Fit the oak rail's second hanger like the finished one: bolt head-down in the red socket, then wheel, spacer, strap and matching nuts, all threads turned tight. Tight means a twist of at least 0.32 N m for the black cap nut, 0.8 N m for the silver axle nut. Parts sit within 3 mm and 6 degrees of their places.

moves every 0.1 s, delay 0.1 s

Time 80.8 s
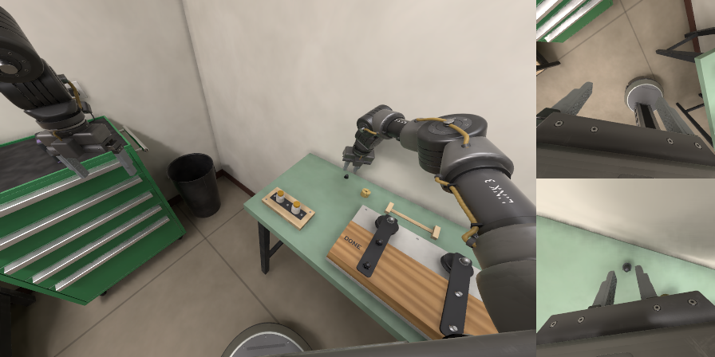C544 R595637409506597525597500475033e595552332 L396579338500600500600500508110e374499281

R500517500501524500500
R500523499500518500500
R501523500500510500500
R500517500
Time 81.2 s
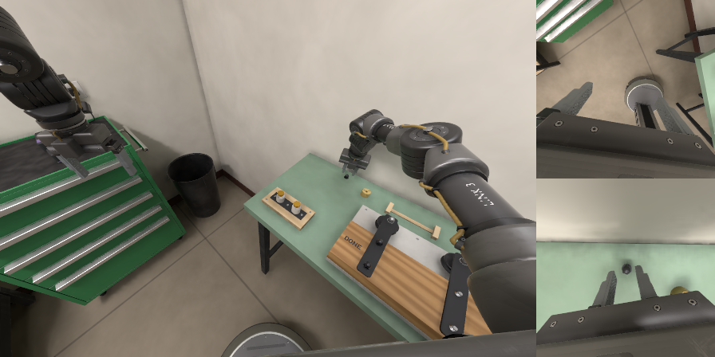C544 R595643409513597522586500449033e588558334 L396579338500600500600500508110e374499280

R500508500500501500475
hold
hold
R500500500
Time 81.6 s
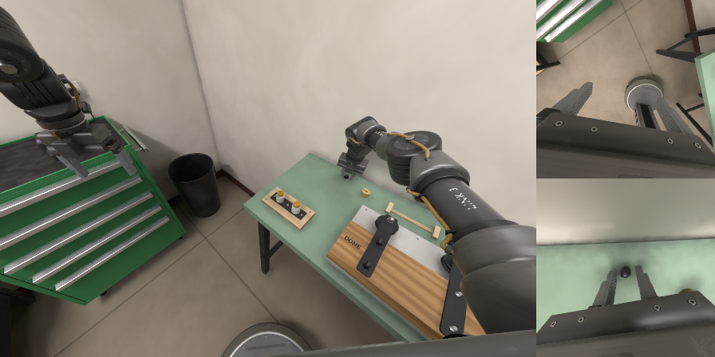C544 R595648409514597522584500446029e584563335 L396579338500600500600500508110e374499281

hold
hold
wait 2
R500494500
R499487497
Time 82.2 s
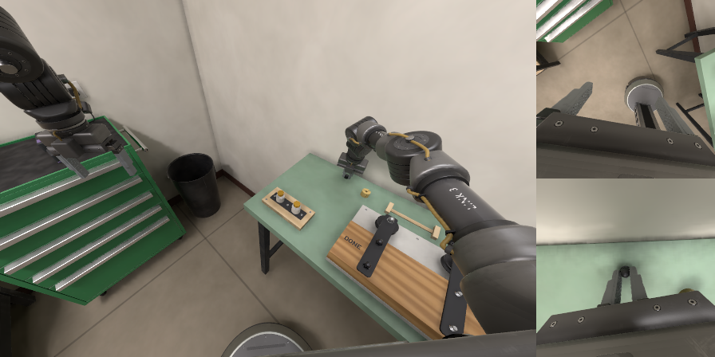C544 R595648409514597522584500446016e584563335 L396579338500600500600500508110e374499281

R498473488
R497461478
R497454476
R497456479
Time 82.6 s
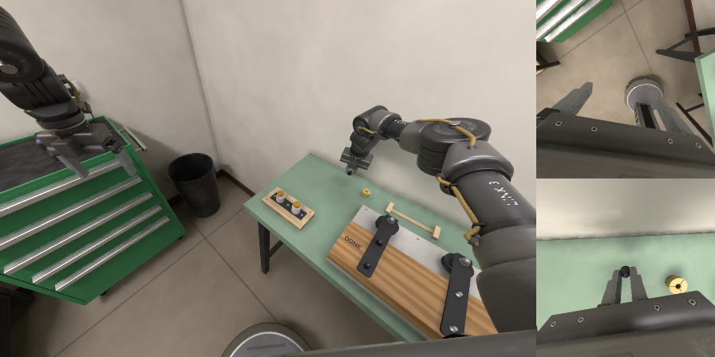C544 R594638404514596522584500447016e596553332 L396579338500600500600500508110e374499280

R497467488
R498480496
R500491500
hold
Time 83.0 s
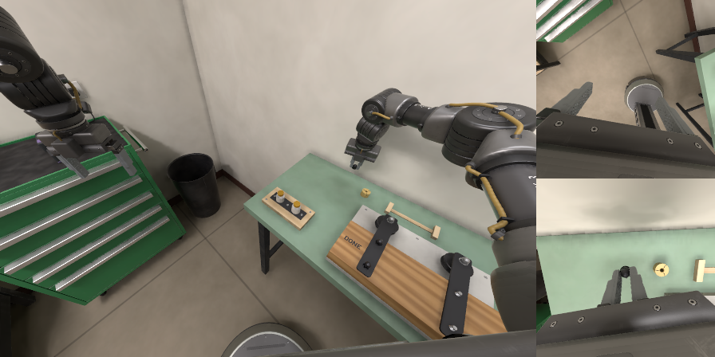C544 R593624399514597522585500447016e604544329 L396579338500600500600500508110e374499281

hold
hold
hold
R499500500 B500500494
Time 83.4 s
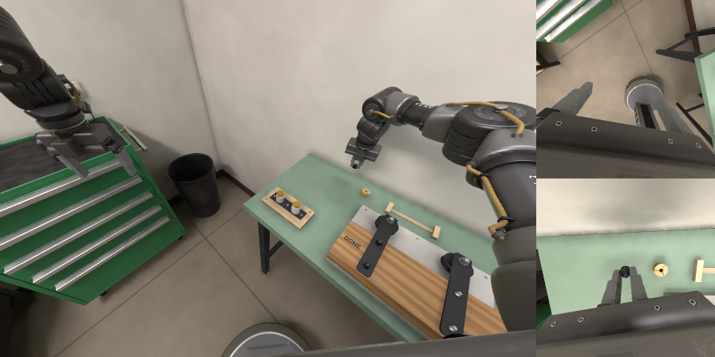C544 R593623399514597522584500447016e604544329 L396579338500600500600500508110e374499281

B500500483
B500500469
R503500500 L503499501 B500500457
R504500499 B500500447
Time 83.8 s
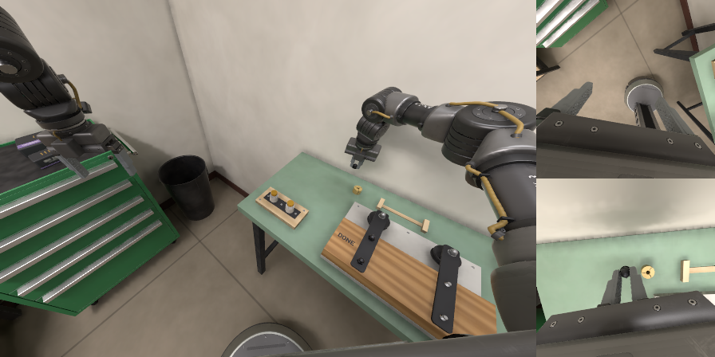C544 R593623399514597522584500446016e602544330 L397579338500600500600500508110e374499278

R503500499 B500500439
L501500500 B500500432
B500500427
R501500499 B500500424
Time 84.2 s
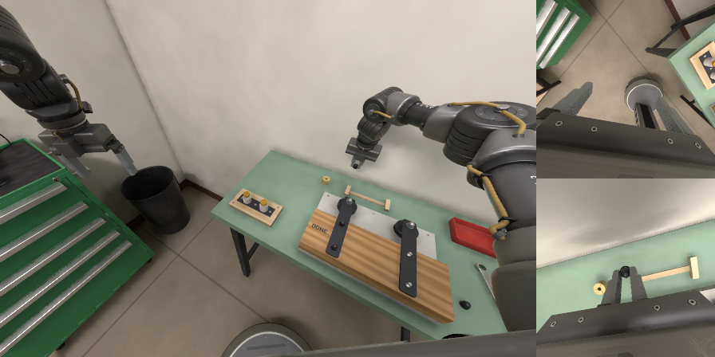C544 R593623399514597522584500446016e604544328 L397579338500600500600500508110e374499281

B500500422
B500500423
B500500427
B500500432
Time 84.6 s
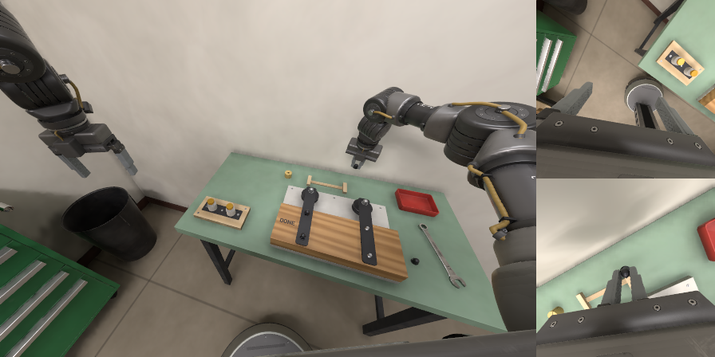C544 R594623398514597522584500446016e601544331 L397579338500600500600500508110e372499277

B500500440
R498499500 B500500448
L499500499 B500500460
R498499500500500499500 B500500471
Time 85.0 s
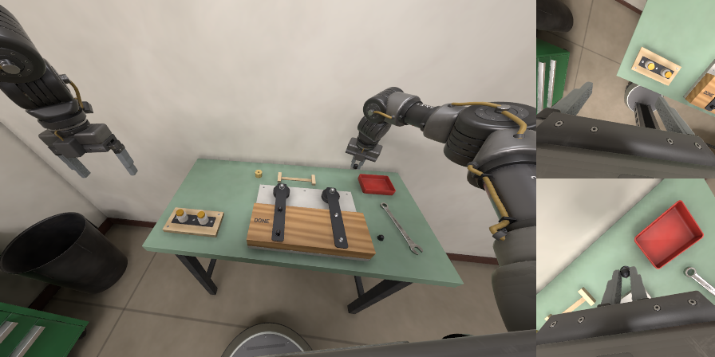C544 R593623399513597522585500447016e602544330 L397579338500600500600500508110e373499279

L498500499 B500500484
R497499501 L497500498
hold
hold
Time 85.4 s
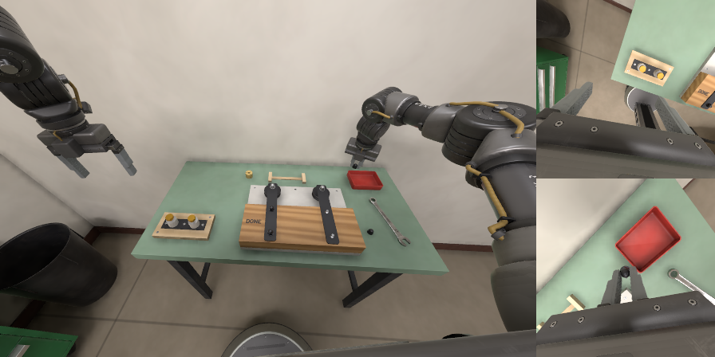C544 R593623399514597522585500447016e603544328 L396579338500600500600500508110e374499281

hold
hold
R499500498500492500500
R496500495500481500500
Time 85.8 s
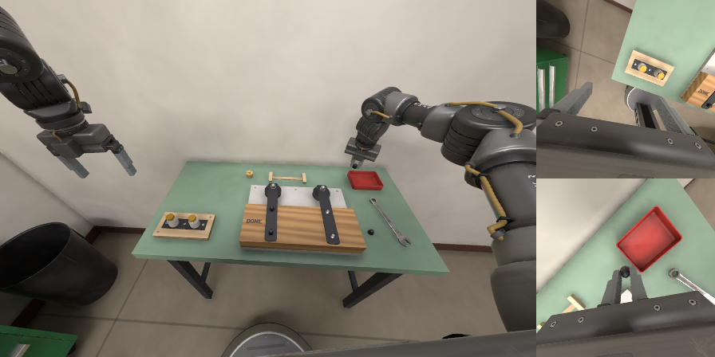C544 R593623399514597522585499447016e603544329 L396579338500600500600500508110e374499280

R493499490500466500500
R490499485500453500500
R488499482500446501500e529492482
R487500482500445501500
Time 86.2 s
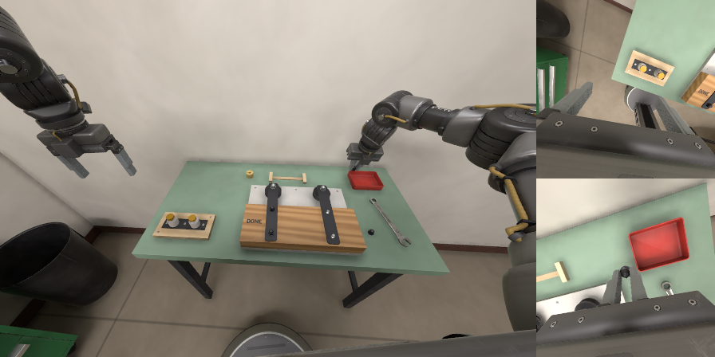C544 R590623394501597526600499499016e613543324 L396579338500600500600500508110e374499280

R486500482500445500500
R486500482499444500500
R486500482499443500500
R487500483500444500500e493489503
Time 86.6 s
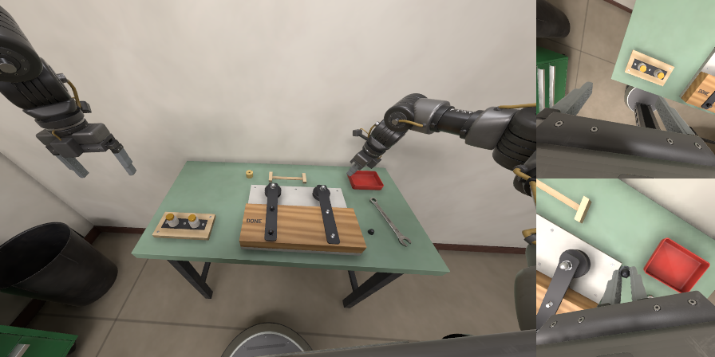C544 R584623388484597520577499564016e619540319 L396578338500600500600500508110e374499280

R487500483500445500500
R486499482500445500500
R486499482500444500500
R487499482500444500500e474495514
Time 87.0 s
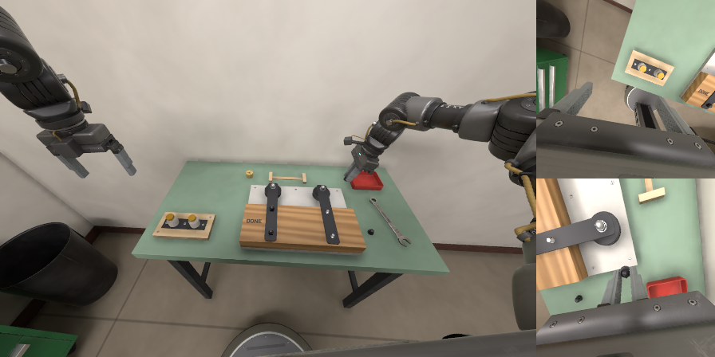C544 R579623380474597502507500600016e615536321 L396579338500600500600500508110e374499280

R487500482500444500500e471497515
R486501482500445500500e470497514
R486500482500444500500e467492513
R486499482500444500500
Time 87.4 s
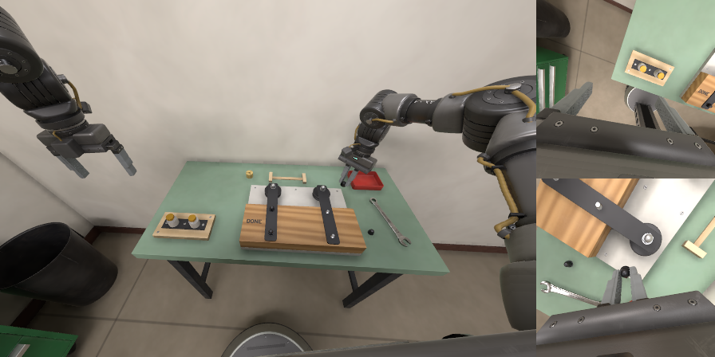C544 R572623372482597481425499567016e603534327 L396579338500600500600500508110e374499280

R487499482500445500500e471488508
R487500482500445500500e474488505
R487500482500444500500e477486503
R487500482500444500500e483488501
